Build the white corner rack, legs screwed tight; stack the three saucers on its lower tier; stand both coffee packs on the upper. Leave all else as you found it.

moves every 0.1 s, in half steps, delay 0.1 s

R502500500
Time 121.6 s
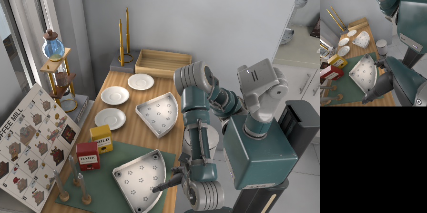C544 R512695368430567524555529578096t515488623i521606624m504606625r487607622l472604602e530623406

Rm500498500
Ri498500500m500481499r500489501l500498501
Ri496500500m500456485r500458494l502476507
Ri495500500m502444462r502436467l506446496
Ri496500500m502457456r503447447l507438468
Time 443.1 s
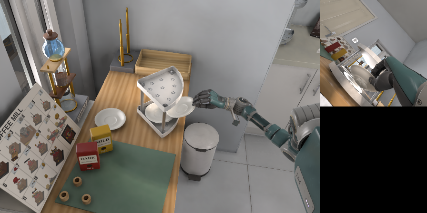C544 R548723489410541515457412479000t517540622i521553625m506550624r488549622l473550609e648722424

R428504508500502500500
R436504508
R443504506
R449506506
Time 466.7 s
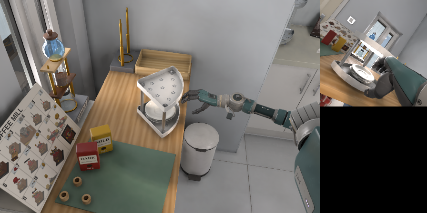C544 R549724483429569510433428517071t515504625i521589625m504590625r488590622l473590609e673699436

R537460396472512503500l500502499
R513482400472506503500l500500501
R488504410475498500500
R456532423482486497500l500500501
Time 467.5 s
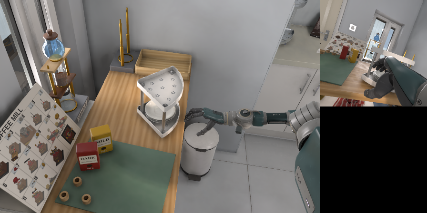C544 R543728448430569484430437533072t515503625i521590625m504590625r488591622l473592608e671696442

R392532429472498505500
R384522437466510504500e387542537
R382514445465518499500e379532539
R383506458468524496500e374524534
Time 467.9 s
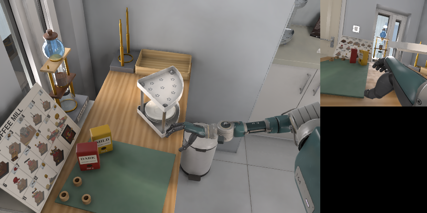C544 R521734434428563470432443546072t515503625i521590625m504590625r488591622l473592608e649706448

R388498471471526493500e375522520
R389480497477532492500e377514514
R391462522484536490500
R396442542488540489500
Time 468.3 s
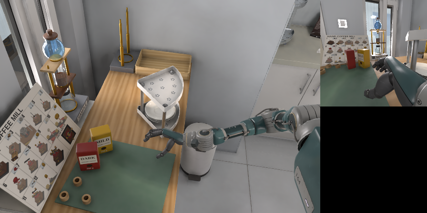C544 R500733430425561472439455566072t515503625i521590625m504590625r488591622l473592608e630709450

R406428552486538488500
R417418557483536485500
R423412559480534482500
R429416542474526479500e389462497
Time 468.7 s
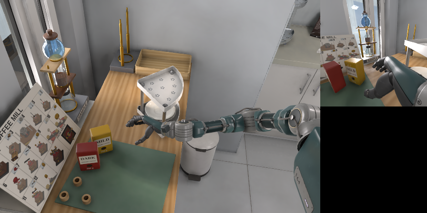C544 R480721440425565486456467584072t515503625i521590625m504590625r488591622l473592608e606708450

R433428518469516478500e393458489
R436454492470504480500e406464480
R437482472475496485500e419474469
R447510464484494490500
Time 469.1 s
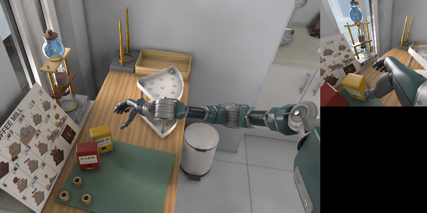C544 R466708446434573481464491593072t515503625i521590625m504590625r488591622l473592608e585701447

R462524470491496496500
R482522483
hold
R502498499
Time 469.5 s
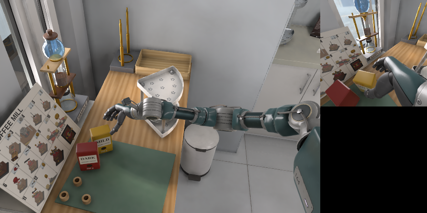C544 R457711440439574473461500592072t515503625i521590625m504590625r488591622l473592608e577700441

hold
hold
R486520497500502500500
R472540495500504500500
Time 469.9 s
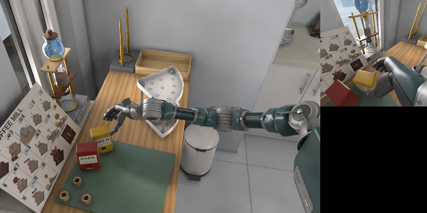C544 R457711440438574474461500592072t515503625i521590625m504590625r488591622l473592608e576700441

R462554488
R461550484
R467542483
R473532485
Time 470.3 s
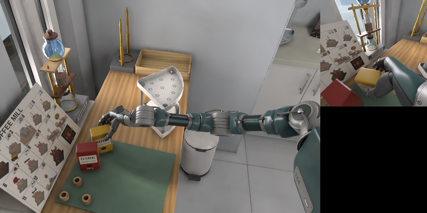C544 R449722438438574474462500593072t515503625i521590625m504590625r488591622l473592608e571701433

R485518492
hold
R502496499
hold
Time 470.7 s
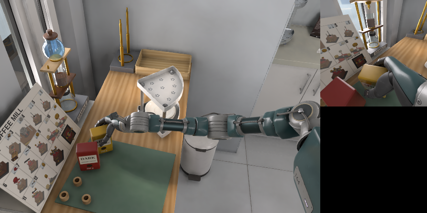C544 R446725437438574475462500593072t515503625i521590625m504590625r488591622l473592608e569701431

hold
hold
Rt500502500i500498500m500497500r500498500l500497501
Rt500507500i500492500m500492500r500492500l500491501
Rt500511500i500488500m500488500r500488500l500488501
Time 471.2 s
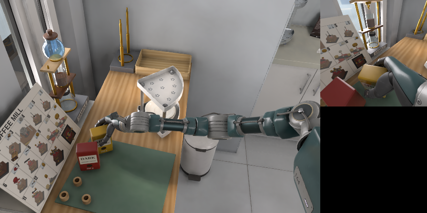C544 R446725437438574475462500593070t515504625i521589625m504589625r488590622l473590609e569701431

Rt500511500i500488500m500488500r500488500l500490500
Rt500510500i500489500m500489500r500488500l500492499
Rt500509500i500495500m500495500r500495500l500497500
Rt500500499i500499500m500500499l500496500
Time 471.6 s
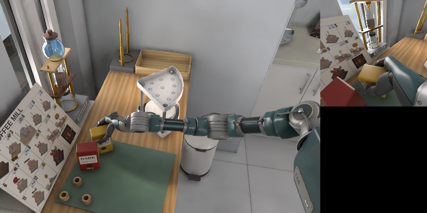C544 R446725437438574475462500593047t515514625i521576626m504576626r488576622l473576609e569701431

Rt500505499i500499499m500500499
Rt500510498i500496499m500499499
Rt500512499m500498500l500501500
R502494499t500513499i500494500m500496500
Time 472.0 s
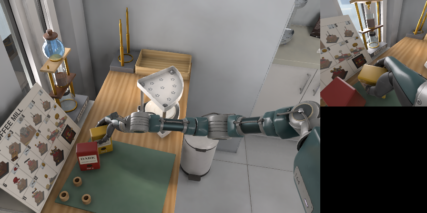C544 R446725437438574475462500593046t515514624i521576625m504576625r488576622l473575609e569701431

R504472501
R505444503i500493499m500495499
R512424509500498500500e497476526
R525420515r500498499l500501500e505476536
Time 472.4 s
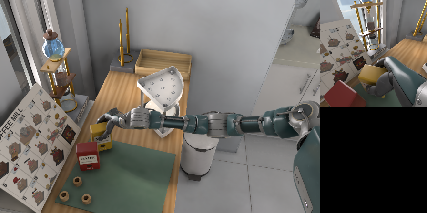C544 R447719437438574475462500593046t515515625i521575626m504576625r488576622l473576610e569700432

R545416528500494500500
R560408538500490502500
R577404546500488500500
R587402549500486500500
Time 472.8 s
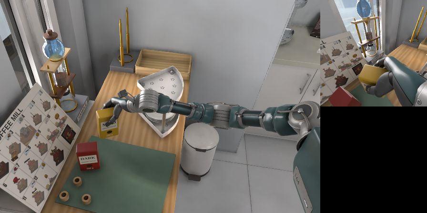C544 R456702444439574472458500591046t515515625i521575625m504576625r488576621l473577610e573696442

R589402549500486502500e564462574
R591404548500486502500
R593404548500486502500
R597408549500488502500
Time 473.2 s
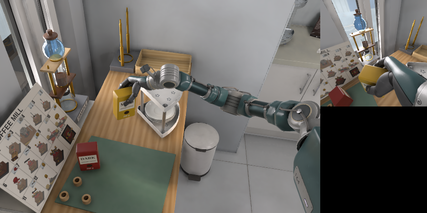C544 R474683454441574466450500587046t515515625i521575625m504576625r488576621l473577610e586690456

R604418555500490500500r500499500l500501500
R609432559500490500500
R610446561500490500500
R607462558500492498500
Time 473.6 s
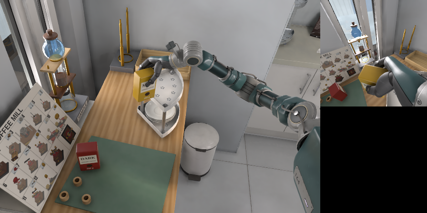C544 R494669465443573462444500583046t515515625i521575625m504576625r487576621l473578610e603680468

R594486551500494498500
R576510540500496498500
R553534528500498498500
R531542516
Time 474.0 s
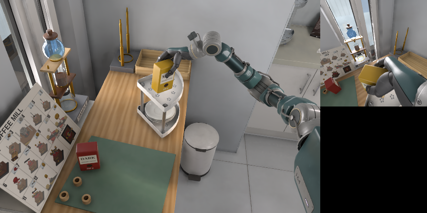C544 R512668476446574460440500580046t515515625i521575625m504576625r487576621l473578610e619684468

R515532506
R506512500
hold
hold
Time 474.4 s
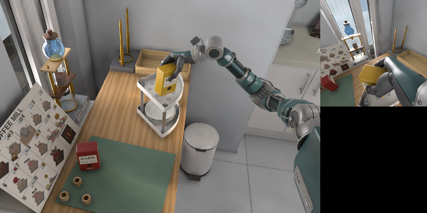C544 R514672476446574460440500580046t514515625i521575625m504576625r487576621l473578610e620688467

R502498499
R502506500
R502518500
R502528500
R502528499500502500500
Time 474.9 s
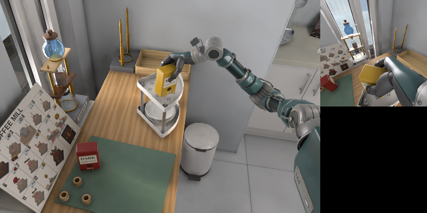C544 R514675477446574460441500580046t514515625i521575625m504576625r487576621l473578610e621690465

R503518497
R503508497t502512498i499494499r500499500l500501500
hold
hold
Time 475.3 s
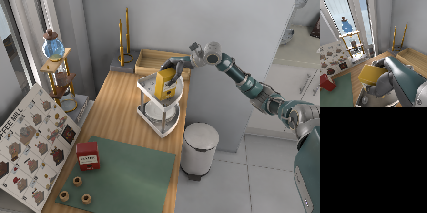C544 R514678477446574460441500581046t515515624i521575625m504576625r487576621l473578610e621692464

hold
R503498497
R503502497
R503506497
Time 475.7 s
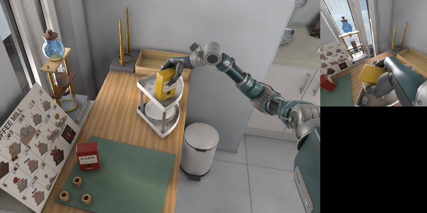C544 R514679477446574460441500581046t515515624i520575625m504576625r487576622l473579610e621692464

R502508499
R502508499
R502508499
R501508496
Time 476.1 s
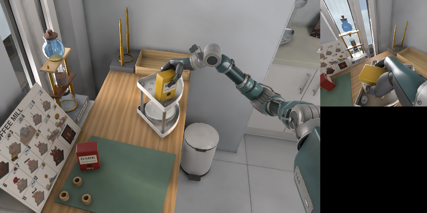C544 R514681477446574460441500581046t515515624i520575625m504576625r487576622l473579610e622693464

R501510496
R503508497
R502496499
Rt499512499l500501500
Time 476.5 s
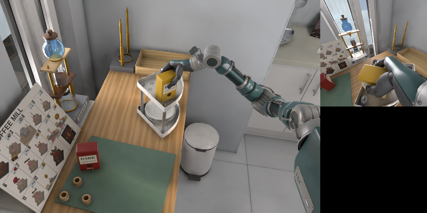C544 R514682477445574461441500581046t516515624i521575625m504575625r487576622l473579610e622694463

hold
hold
hold
hold
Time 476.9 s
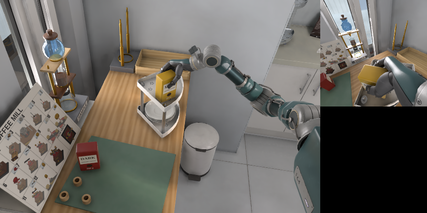C544 R513682477446574460441500581046t515515624i520575625m504575625r487576622l473579610e622694463

Rt500507499i500497499m500497499
Rt500501500i500499500m500499500
Rt500499500i500501500m500501500r500501500l500501500
Rt500498500i500502500m500502500r500502500l500502500
Rt500498500i500502500m500503500r500503500l500503500
Rt500498500i500503500m500503500r500504500l500503500
Rt500493500i500508500m500508500r500509500l500508500
Rt500491500i500512500m500512500r500512500l500510498
hold
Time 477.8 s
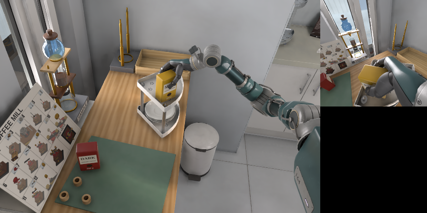C544 R514681477446574460441500581058t515509625i521582625m504582625r487583622l472587610e622694463

Rt500496500l500503499
hold
hold
R508490502
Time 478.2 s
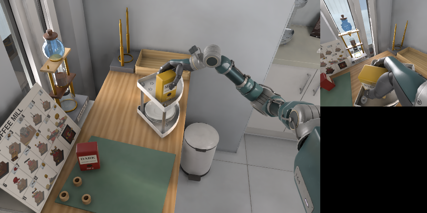C544 R514681477446574460441500581072t515503625i521590625m504590625r487590622l473592608e622694463

R518470511
R530452518
R536442521
R538438520
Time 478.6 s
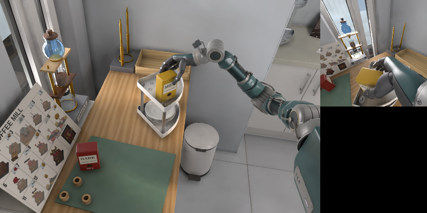C544 R517675480446574460441500581072t515503625i521590625m504590625r487590622l472592608e622692464

R537434518
R533438500502500500500
R528448472
R522462439504502501500
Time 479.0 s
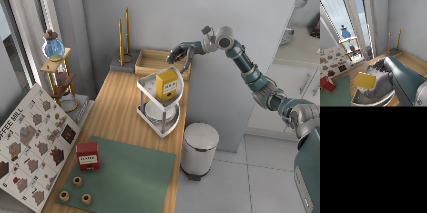C544 R524662481445574461441499581072t515503625i521590625m504590625r487590622l472592608e622687467

R515472409503506503500
R503490389502510507500
R488510384500512508500e502514492
R470532389498514508500e499508496
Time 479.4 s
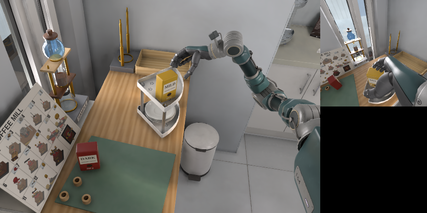C544 R526659464441573465446496584072t515503625i521590625m504590625r487590622l472592608e622687467

R451552399494514507500e489500501
R432564409493514504500e470494505
R417568421493514504500e448492503
R408566433493514504500e425510487
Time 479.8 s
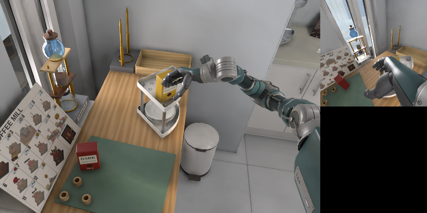C544 R513671444434569470456497590072t515503625i521590625m504590625r487590622l472592608e616686467

R401568444493516502500
R395568451493516502500
R393568452496516501500
R394568454496516501500
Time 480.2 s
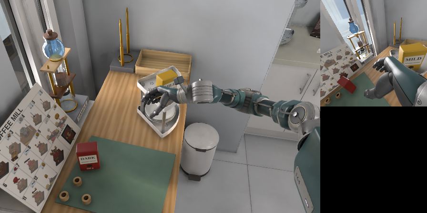C544 R492685434430567474466500594072t515503625i521590625m504590625r487590622l472592608e596695458

R394566454498518501500
R396566455497518503500
R396566455500516502500e423524421
R402568456501512502500e432514427
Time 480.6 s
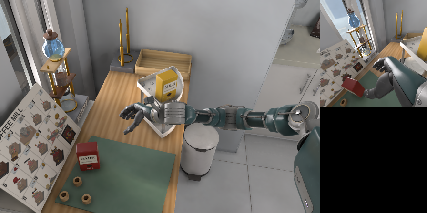C544 R472696426426565481476502597072t515503625i521590625m504590625r487590622l472592608e583702445

R411568461e445508434
R429566470502504500500e459506442
R448556478e472504458
R469542486
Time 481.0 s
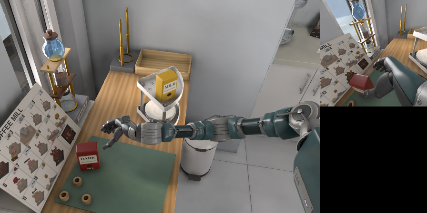C544 R454710418425564485481500598072t515503625i521590625m504590625r487590622l472592608e569704429

R487524495500500500500
R499508498
hold
hold
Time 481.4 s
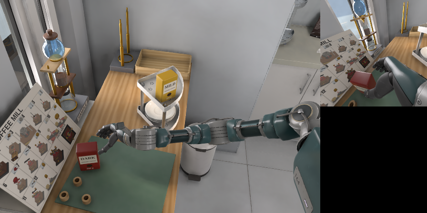C544 R452713418425564485481500598072t515503625i521590625m504590625r487590622l472592608e568704427

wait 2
R482516491500504500500
R460532486500506500500
R447542480
R448542485
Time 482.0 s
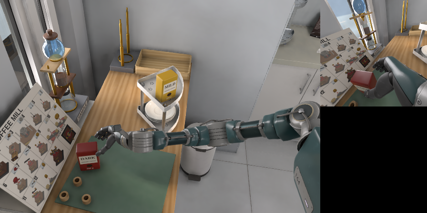C544 R448716417425565487483500598072t515503625i521590625m504590625r487590622l472592608e566704423

R457538489
R467530494
R481516495
hold
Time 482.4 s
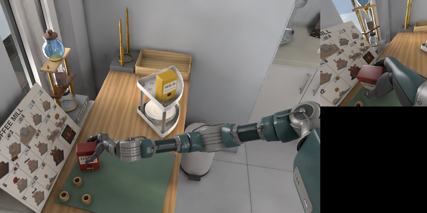C544 R438724415425564487483500599072t515503625i521590625m504590625r487590622l472592608e559701416

hold
hold
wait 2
Rt500502500i500496500m500497500r500497500l500497501
Rt500508500i500491500m500492500r500491500l500492501
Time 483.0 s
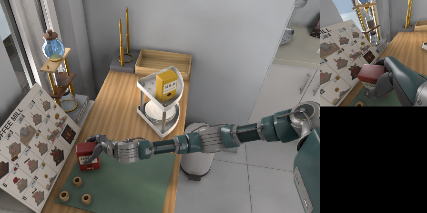C544 R437725415425564487483500599072t515503625i521589625m504590625r487590621l472592608e559700415

Rt500511500i500487500m500488500r500488500l500489501
Rt500511500i500488500m500488500r500488500l500488500
Rt500510500i500493500m500489500r500490500l500490500
Rt500509500i500502500m500495500r500495500l500496500
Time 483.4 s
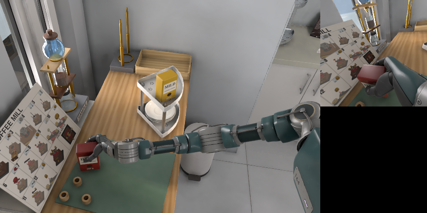C544 R437725415425564487483500599048t515514625i521576625m504577625r487577622l473577609e559700415

Rt500499500i501500500m501500500r501500500l500496500
Rt500505499i500497500r500499500
Rt500509498i500493499m500499499
Rt501511498i500494499m500497499l500500499
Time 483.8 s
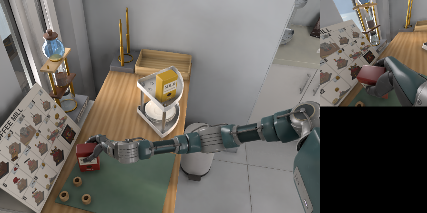C544 R437725414425564487483500599048t515514625i521576625m504577625r488576622l472575609e559700415

R502494499r500498500l500499500
R505472503500502502500t500512499i500493500m500496500
R510446509i500493499l500498500e499488518
R523430516501504504500r500498499l500499500e507492531
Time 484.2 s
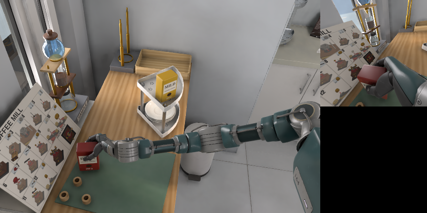C544 R438721416424564488484500599046t515514624i521575626m504575625r487575622l472574609e559700416

R538432522501504504500e517498539
R562436530500504506500
R584436536500502508500
R609448534502500509500
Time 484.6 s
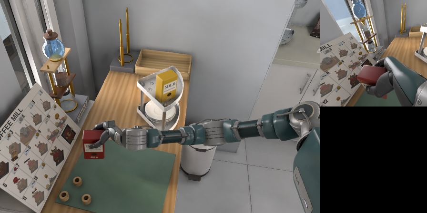C544 R449708422421561490487499599046t515514624i521575625m504575625r487575621l472574609e566702427

R625456528e588526574
R632464523500498502500e594516578
R632462525498496501500e596504578
R628460531496494499500e596492576
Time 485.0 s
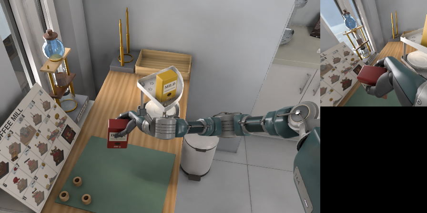C544 R474700427420559489485499599046t515514624i521575625m504575625r487575621l472574609e584706442

R625450534497492495500e594476578
R619438534496490493500e588460576
R613426535496490493500e580446574
R605414535498490491500e569434569
